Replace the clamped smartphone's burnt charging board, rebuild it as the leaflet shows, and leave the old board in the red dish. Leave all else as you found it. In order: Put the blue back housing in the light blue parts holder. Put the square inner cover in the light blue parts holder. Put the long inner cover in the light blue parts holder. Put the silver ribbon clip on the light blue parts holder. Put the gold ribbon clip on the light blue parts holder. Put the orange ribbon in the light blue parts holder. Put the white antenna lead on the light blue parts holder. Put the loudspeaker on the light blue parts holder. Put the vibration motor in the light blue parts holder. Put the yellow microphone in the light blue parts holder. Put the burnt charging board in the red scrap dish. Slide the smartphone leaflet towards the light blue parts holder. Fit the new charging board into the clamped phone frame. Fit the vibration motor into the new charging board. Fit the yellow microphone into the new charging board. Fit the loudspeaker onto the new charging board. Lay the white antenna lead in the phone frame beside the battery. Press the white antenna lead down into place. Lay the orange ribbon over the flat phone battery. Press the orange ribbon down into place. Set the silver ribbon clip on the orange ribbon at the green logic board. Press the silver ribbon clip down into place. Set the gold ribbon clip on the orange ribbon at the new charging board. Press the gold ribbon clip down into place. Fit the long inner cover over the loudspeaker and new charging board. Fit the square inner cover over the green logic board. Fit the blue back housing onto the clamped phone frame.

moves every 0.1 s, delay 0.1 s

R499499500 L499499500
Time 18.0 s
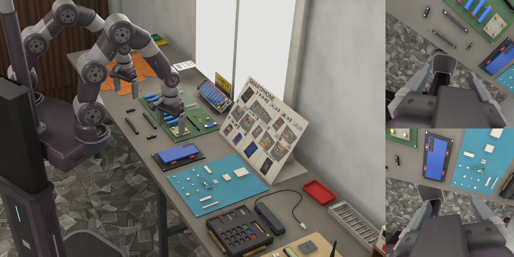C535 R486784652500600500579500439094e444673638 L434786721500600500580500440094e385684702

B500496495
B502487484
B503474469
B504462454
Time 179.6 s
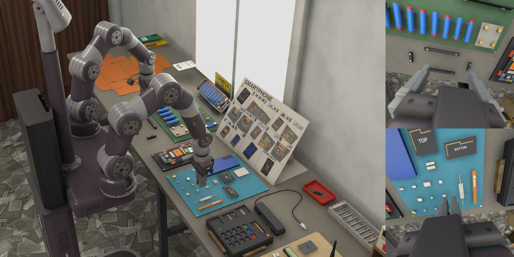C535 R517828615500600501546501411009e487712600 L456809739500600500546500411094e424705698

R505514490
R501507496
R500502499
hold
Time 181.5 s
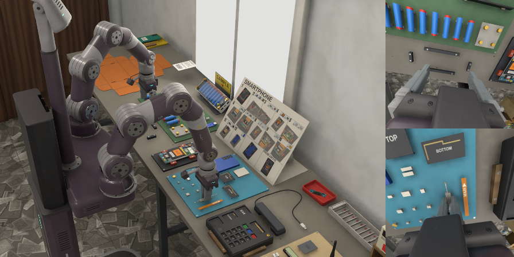C535 R520838611500600500547500412009e492718600 L456809739500600500546500411094e424705698

hold
hold
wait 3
R499498499
R499493499
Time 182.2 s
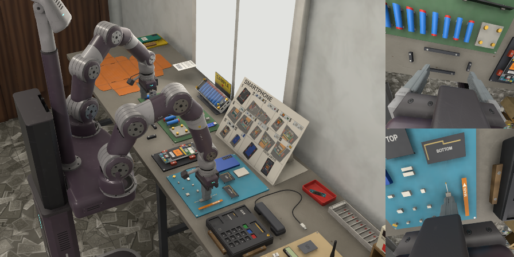C535 R520838611500600500547500412000e492718600 L456809739500600500546500411094e424705698

R500483500
R499476503500500500500
R491477516
R484481531
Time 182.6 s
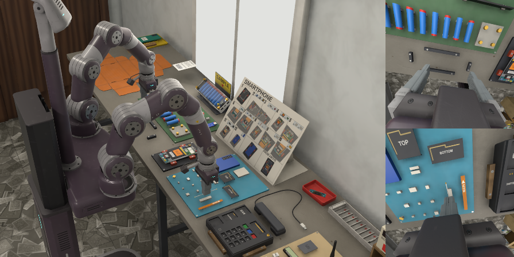C535 R520830613500600500547500412000e489713599 L456809739500600500546500411094e424705698

R480489542
R478496546
R478499547
R477500547
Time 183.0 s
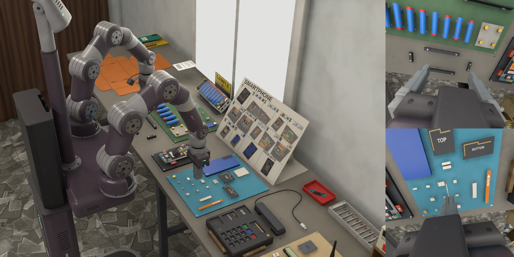C535 R510826634500600499547499412000e480711611 L456809739500600500546500411094e424705698

R477500546
R477500547
R477500547
R478500546
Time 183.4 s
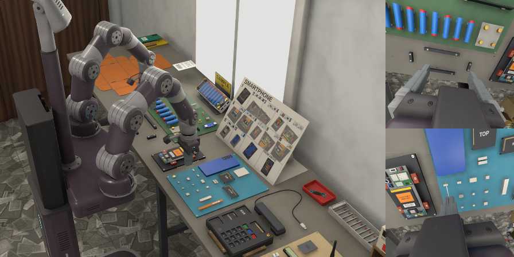C535 R500826655500600499547499412000e474714623 L456809739500600500546500411094e424705698

R480504542
R483508535
R489510523
R494511511
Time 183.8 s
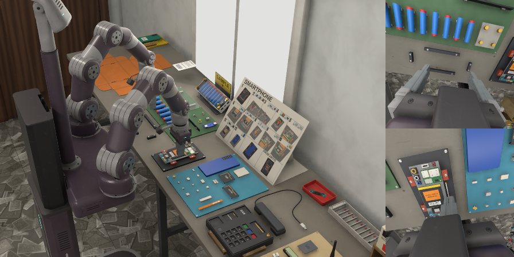C535 R494828670500600499547499412000e471718630 L456809740500600500546500411094e424705698

R497507504
hold
hold
hold
R500500499
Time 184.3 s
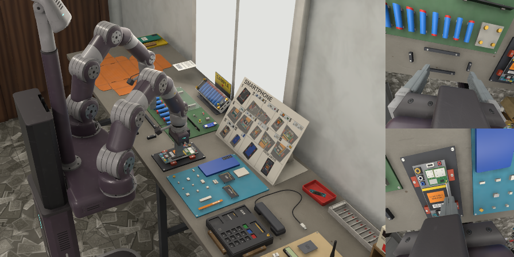C535 R493831672500600500547500412000e470721633 L456809739500600500546500411094e424705698

hold
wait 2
R500504499
R500509499
R500508498
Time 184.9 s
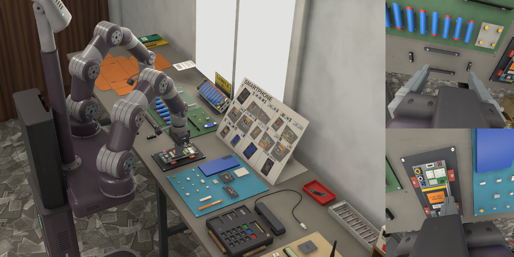C535 R493832672500600500547500412000e471722634 L456809739500600500546500411094e424705698

R500504499
R499502499
hold
R500501499
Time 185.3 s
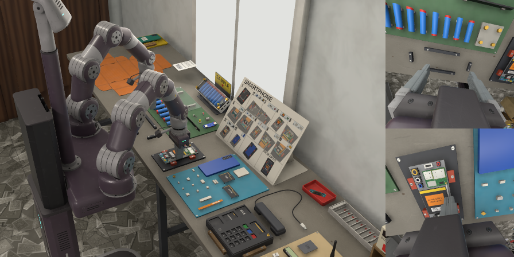C535 R493834672500600500547500412000e471723634 L456809739500600500546500411094e424705698

hold
hold
R500501498500500500516
hold
hold
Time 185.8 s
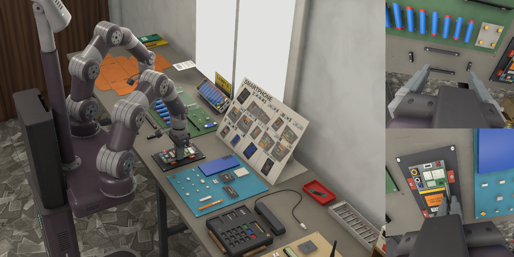C535 R493834672500600500547500412016e471723634 L456809739500600500546500411094e424705699

hold
R499501500
R499499500
R499497500
R501497496
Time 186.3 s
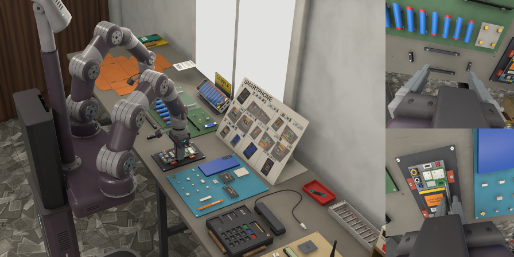C535 R493834672500600500547500412016e471723634 L456809739500600500546500411094e424705698

R503497492
R504498491
R503499491
R502501494
